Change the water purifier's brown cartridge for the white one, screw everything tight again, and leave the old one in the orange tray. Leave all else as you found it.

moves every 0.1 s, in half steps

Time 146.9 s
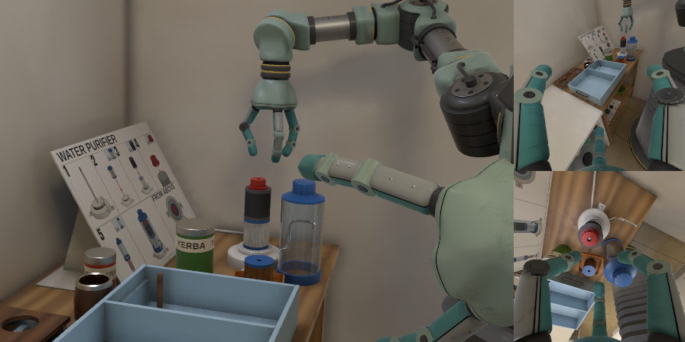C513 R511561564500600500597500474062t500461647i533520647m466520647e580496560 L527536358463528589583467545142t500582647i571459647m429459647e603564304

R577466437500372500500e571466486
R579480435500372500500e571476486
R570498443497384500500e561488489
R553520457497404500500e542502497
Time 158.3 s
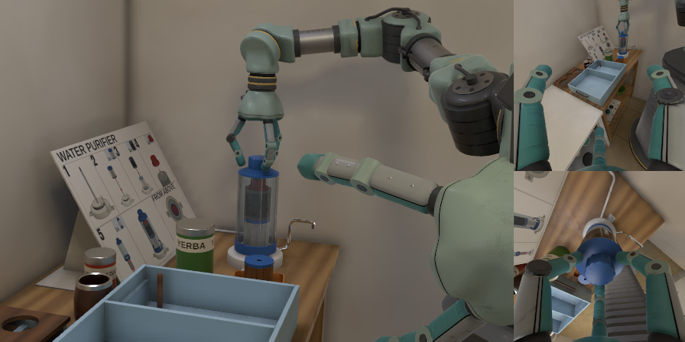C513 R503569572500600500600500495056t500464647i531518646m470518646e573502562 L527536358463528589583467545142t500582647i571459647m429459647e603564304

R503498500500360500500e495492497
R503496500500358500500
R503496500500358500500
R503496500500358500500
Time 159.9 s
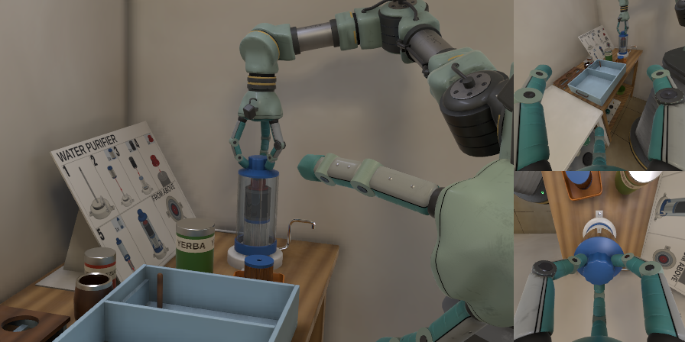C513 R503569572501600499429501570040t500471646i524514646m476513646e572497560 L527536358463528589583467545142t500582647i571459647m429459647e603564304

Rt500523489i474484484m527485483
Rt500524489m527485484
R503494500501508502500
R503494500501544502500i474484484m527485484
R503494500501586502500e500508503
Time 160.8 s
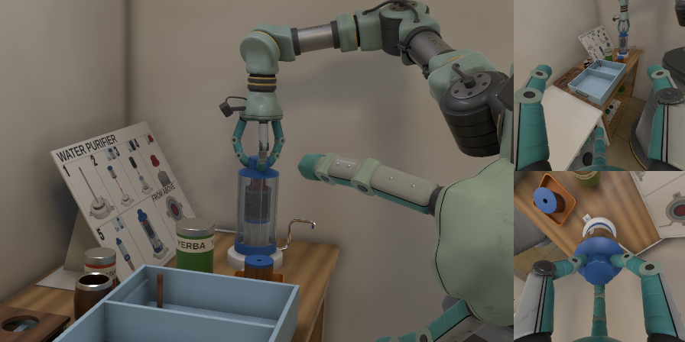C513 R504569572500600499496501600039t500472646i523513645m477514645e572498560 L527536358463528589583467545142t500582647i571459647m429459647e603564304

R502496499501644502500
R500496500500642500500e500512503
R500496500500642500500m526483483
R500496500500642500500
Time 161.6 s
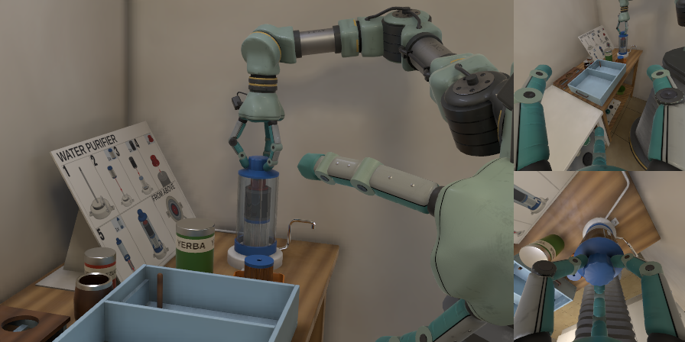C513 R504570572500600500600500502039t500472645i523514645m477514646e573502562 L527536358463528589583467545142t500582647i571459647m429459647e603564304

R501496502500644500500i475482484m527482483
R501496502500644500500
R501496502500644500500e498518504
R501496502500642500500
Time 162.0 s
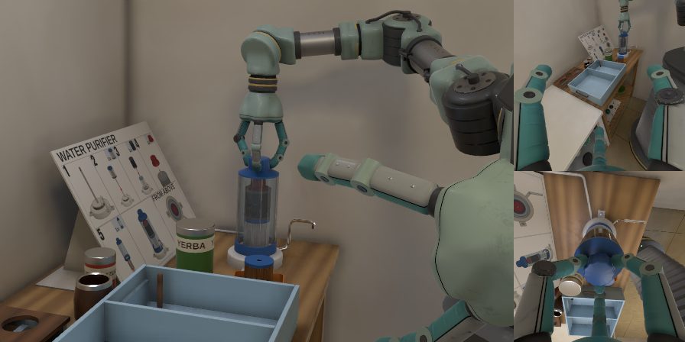C513 R504570571500600500572500430039t500472645i523514645m477514646e574504562 L527536358463528589583467545142t500582647i571459647m429459647e603564304

R500496503500642500500
R501496502502642499500e495520504
R501496502502642499500
R501496502502642499500
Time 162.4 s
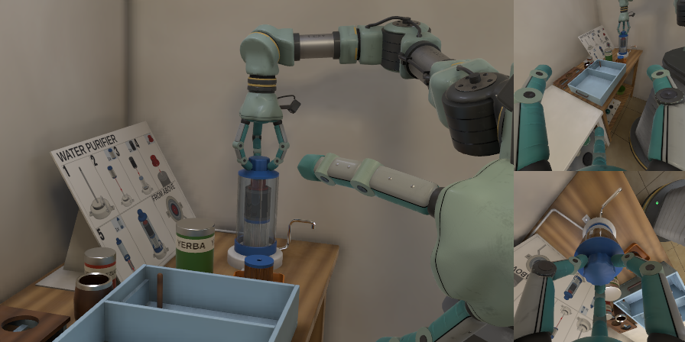C513 R503570571500600500501500400039t500472645i524514645m477514645e573507563 L527536358463528589583467545142t500582647i571459647m429459647e603564304

R503496503501644502500e497524505
R503496503501644502500
R503496503501644502500
R504496502500642500500
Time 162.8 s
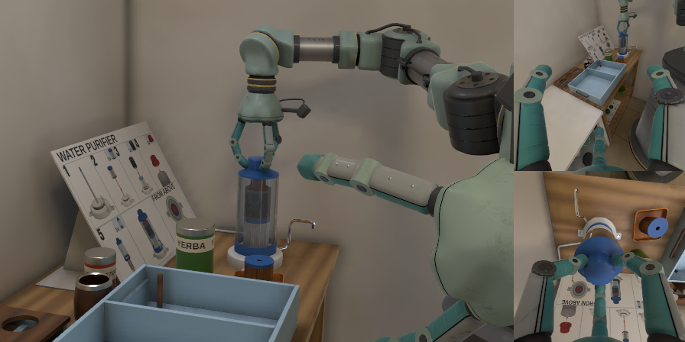C513 R503570572500600500429500429039t500472645i524513645m478514645e574511564 L527536358463528589583467545142t500582647i571459647m429459647e603564304

R504496502500642500500e495524504
R503496500500642500500
R503496500500642500500
R503496500500636500500t500517493i479487489m519485489e497528503
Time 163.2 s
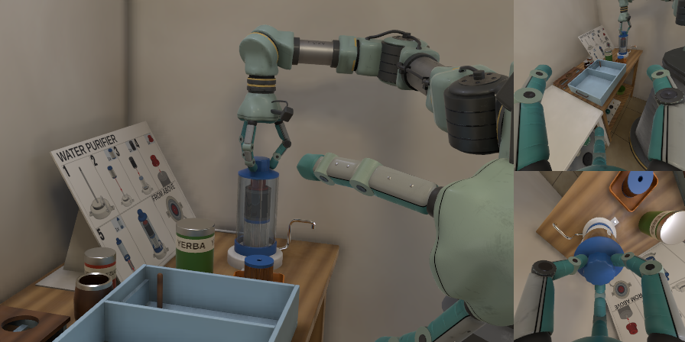C513 R503570572501600500400501501039t500472645i524513645m478514645e573514564 L527536358463528589583467545142t500582647i571459647m429459647e603564304

R503494500500600500500t500506498i492495497m507495497
R503494500500558500500t500499500i500501500m499500500
Rt500499500i502501500m498502500
Rt500498500i502502500m497502500
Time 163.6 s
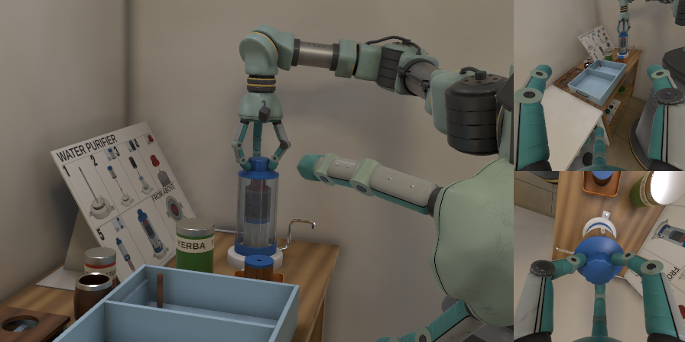C513 R503570572501600499410501544043t500469646i526514646m476515646e573517565 L527536358463528589583467545142t500582647i571459647m429459647e603564304

Rt500497500i503502500m497502500
Ri502502500
Ri502502500m497502500
Rt500499500i502502500m496501500
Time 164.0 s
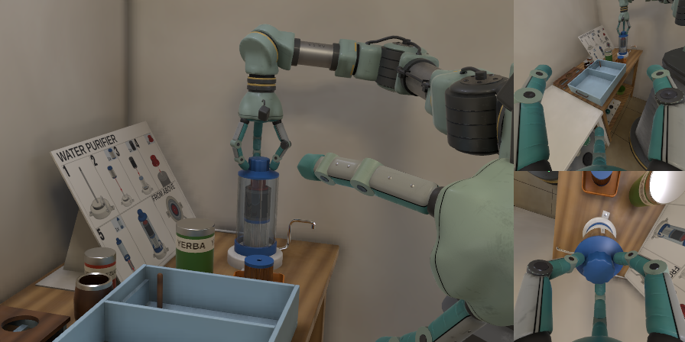C513 R503570572501600499410501544050t500466646i529516646m473517646e573517565 L527536358463528589583467545142t500582647i571459647m429459647e603564304

Rt500498501m496501501
Ri501501501
R503498497i501501501
hold
Rm499500500
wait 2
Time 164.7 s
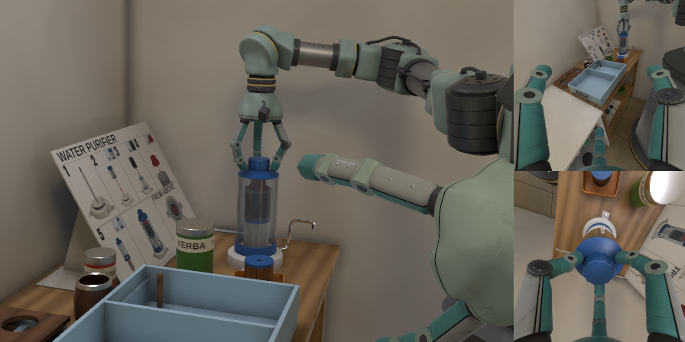C513 R503570572501600499410501544056t500464647i531518647m469518646e573517565 L527536358463528589583467545142t500582647i571459647m429459647e603564304

R503498500501456502500
R503498500501414502500
R503496500501376502500e500478497
R503496497500364500500
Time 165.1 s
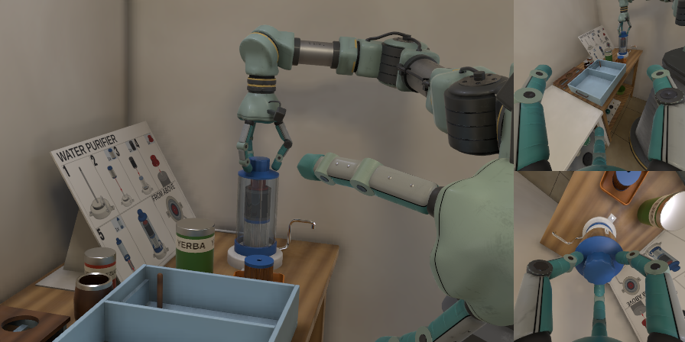C513 R503570572500600500400500500056t500464647i531518647m469518646e573515564 L527536358463528589583467545142t500582647i571459647m429459647e603564304

R503496497500362500500
R502498499500360500500e496476495
R503496500500360500500
R503496500500360500500e495484497
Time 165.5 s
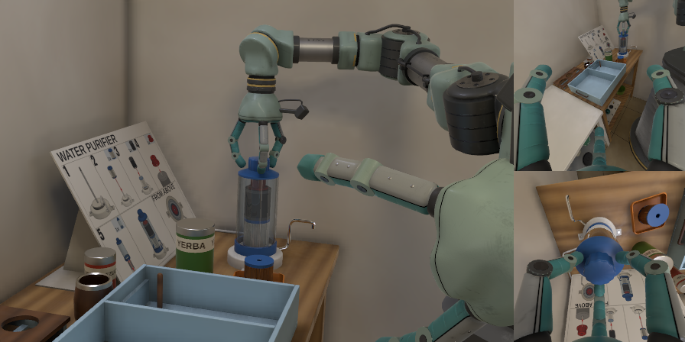C513 R503570572500600500429500429056t500464647i531518647m469518646e573511564 L527536358463528589583467545142t500582647i571459647m429459647e603564304

R504496499500360500500
R503498497500368500500t500505500i496498500m503498500
R504498499500406500500t500513500i489494500m510494500
R503496500500448500500m510494500
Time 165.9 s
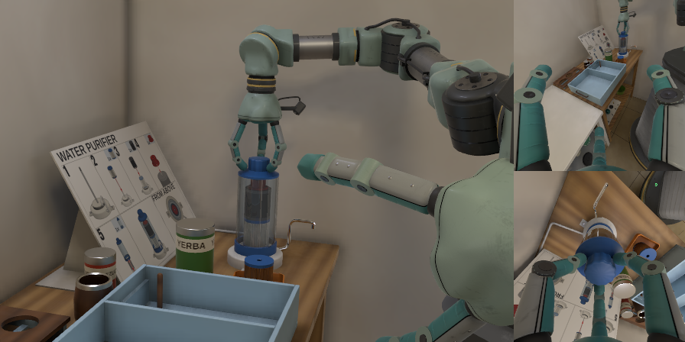C513 R503570572501600500488500401043t500472647i526516647m474515647e573507563 L527536358463528589583467545142t500582647i571459647m429459647e603564304

R503496500t500506500i495497500m506497500
Rt500506498i494495497m505497498
Rt500515493i483488491m517491492
Rt500522489i474483485m525486486
Rt500520491i476484487m523487488
Rt500520491i475483486m523487488
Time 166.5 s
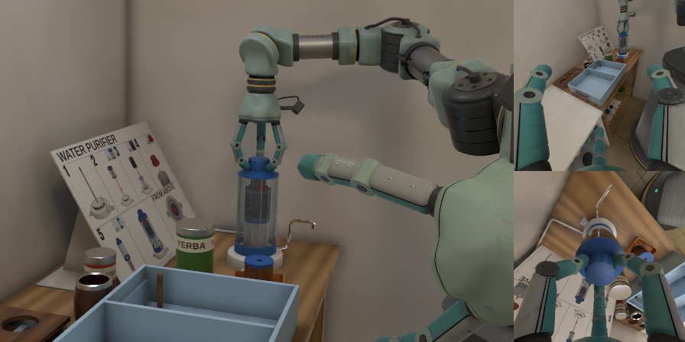C513 R503570572501600500492500400039t500474647i525516647m476514646e573507563 L527536358463528589583467545142t500582647i571459647m429459647e603564304

Rt500521490i473482485m525486487
hold
R503496497501510502500
R503496497501526502500
R503496497501542502500t500519492i477484488m522488489
R503496500501552502500t500516494i480488491m517491492
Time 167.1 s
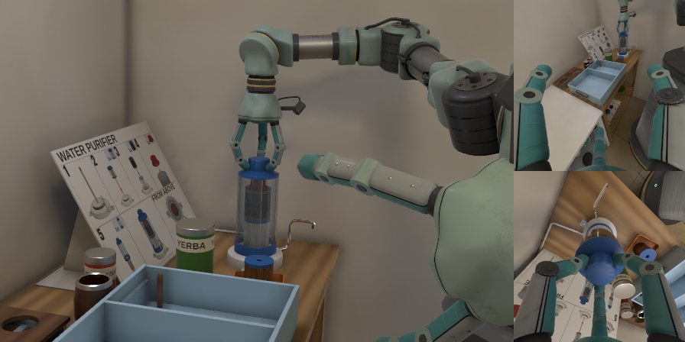C513 R503570572501600500482500402039t500474647i525515647m477514646e573507563 L527536358463528589583467545142t500582647i571459647m429459647e603564304

R503496497501556502500e500514503
R503496497501556502500
R503496497501556502500m516490492
R502496499500556500500t500517493i478488490m517489492
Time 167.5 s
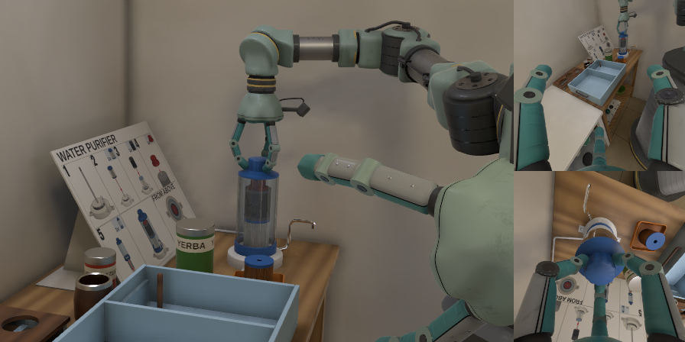C513 R503570572501600500452501412040t500473647i526514647m477514646e573509563 L527536359463528589583467545142t500582647i571459647m429459647e603564304

R502496499500556500500t500519492i476486488m520488490
R502496499500556500500t500521491i474485487m522487489
R502496499501556502500t500522490i473485485m523486487
R503496497501556502500i472486486m522486488e500516503
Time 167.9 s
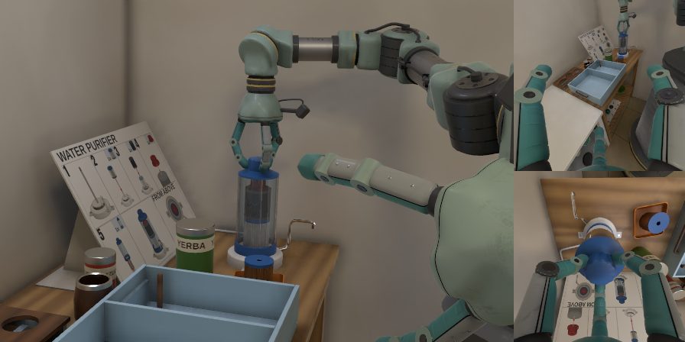C513 R503570572501600500427501431039t500473647i526513647m478514646e573510563 L527536358463528589583467545142t500582647i571459647m429459647e603564304

R503496497501556502500i472487486m521486488
R503496497501556502500m520485488
R503496497501556502500
R502496496501558502500
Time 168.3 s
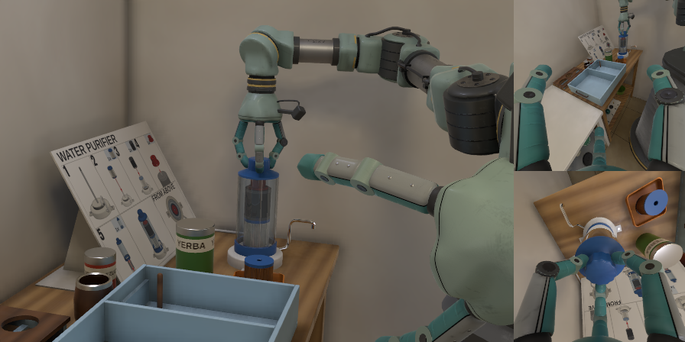C513 R503570572501600500410500456039t500473647i527513647m479515646e573512564 L527536359463528589583467545142t500582647i571459647m429459647e603564304

R502496496500552500500i470489486m519484488
R502496496500542500500
R501496494500530500500i467493486m516481489
R503496497501490502500i465496486m513479490
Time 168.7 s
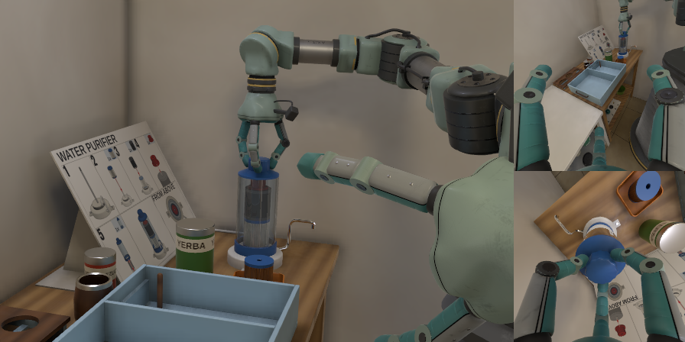C513 R504570572501600499402500478040t500473647i530509647m482518645e573513564 L527536359463528589583467545142t500582647i571459647m429459647e603564304

hold
R503496497t501521490i465498485m513477489
hold
hold
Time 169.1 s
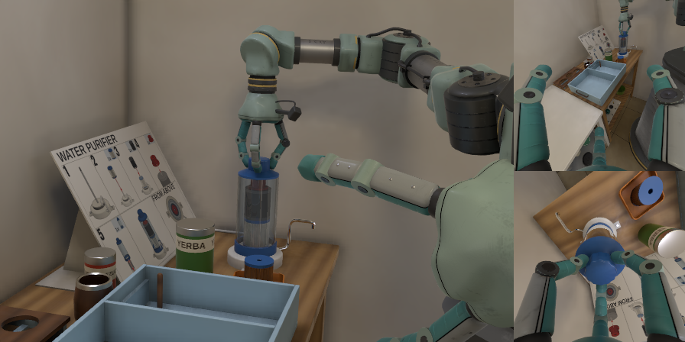C513 R504570572500600500405500470039t500474647i527512647m479516646e574512564 L527536358463528589583467545142t500582647i571459647m429459647e603564304

R500496500500500500500t501511496i484495495m510491495
R500496500500496500500t500500501i500499500m501500500
R502496499500494500500t500499500i501501500m499501500
R502492499500494500500t500498500i502502500m497501500
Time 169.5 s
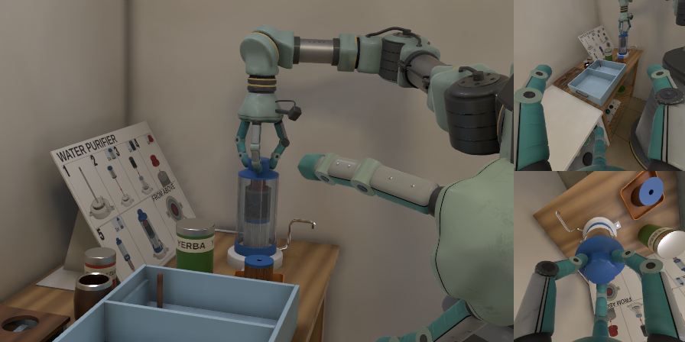C513 R503570572500600499405500468043t500471648i530512647m479517646e573512564 L527536358463528589583467545142t500582647i571459647m429459647e603564304

R503470497500494500500t500497499i502502500m497502500
R503440497504494502500t500492499i505505500m493503500
R506404492519486508500t500483499i511509500m485506500
R512382483537476514500t500478499i516513499m479509500e531446490
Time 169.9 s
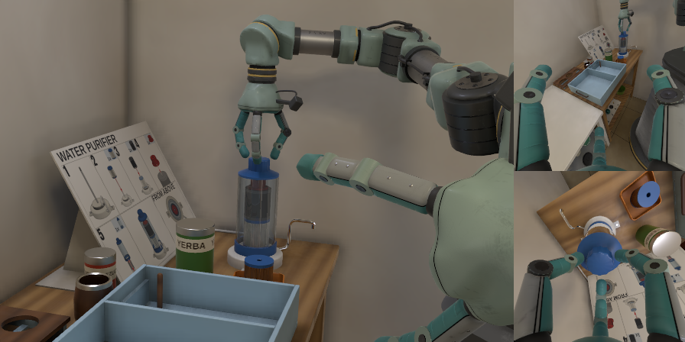C513 R503563572500600502407500464058t500462647i535517647m471520647e574508563 L527536359463528589583467545142t500582647i571459647m429459647e603564304

R519374466551466518500t500476500i521515499m476511500
R527378447558460517500t500479500i523515499m475512500
R533396426560460513500t500475500i524515500m475513500
R537420416557464510500t500481501m480511500
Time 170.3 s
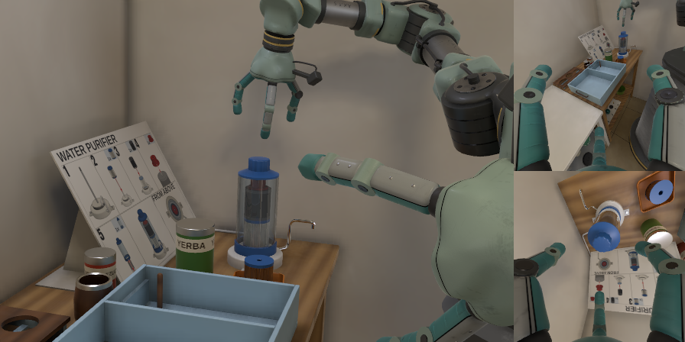C513 R506543566487594530416506446121t500433647i561535647m441534647e583498561 L527536358463528589583467545142t500582647i571459647m429459647e603564304

R533460424548472508500t500486500i510506499m488507499
R524494444535480505500
R516510469521488503500t500497499i501501500
R508510488
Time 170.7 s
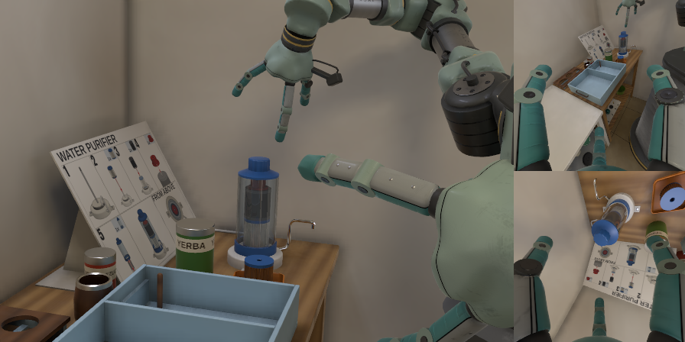C513 R510539556479584549423517438142t500419647i571541646m429541647e586492558 L527536358463528589583467545142t500582647i571459647m429459647e603564304

R506504498503498500500
hold
hold
hold
hold
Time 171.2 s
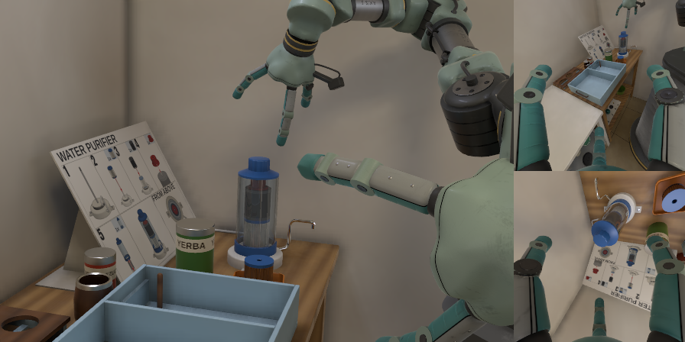C513 R510540555478584550424517438142t500418646i571541647m429541646e586492558 L527536358463528589583467545142t500582647i571459647m429459647e603564304

hold
hold
R504496502
hold
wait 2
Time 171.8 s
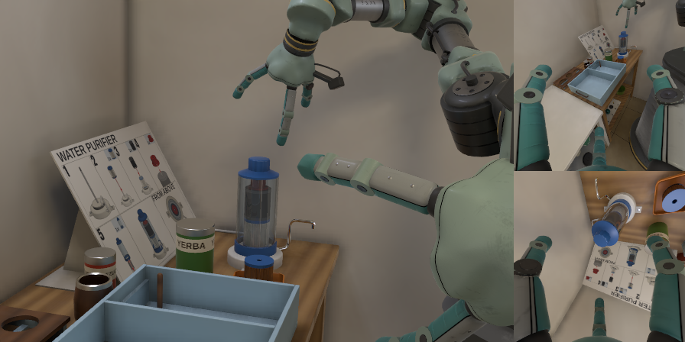C513 R510540556478584550424517438142t500418646i571541647m429541646e586492558 L527536358463528589583467545142t500582647i571459647m429459647e603564304

hold
hold
hold
hold
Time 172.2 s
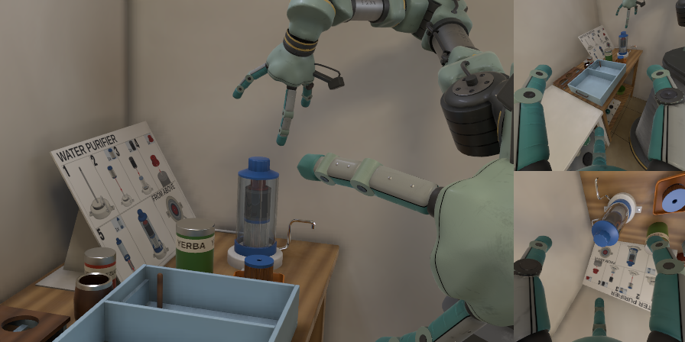C513 R510540556478584550424517438142t500418646i571541647m429541646e586492558 L527536358463528589583467545142t500582647i571459647m429459647e603564304

hold
hold
hold
hold
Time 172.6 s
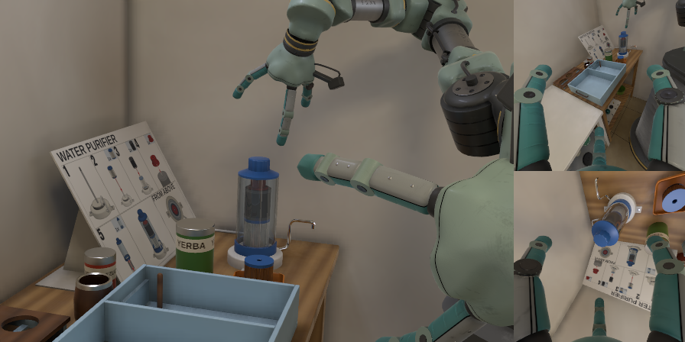C513 R510540556478584550424517438142t500418646i571541647m429541646e586492558 L527536358463528589583467545142t500582647i571459647m429459647e603564304

done
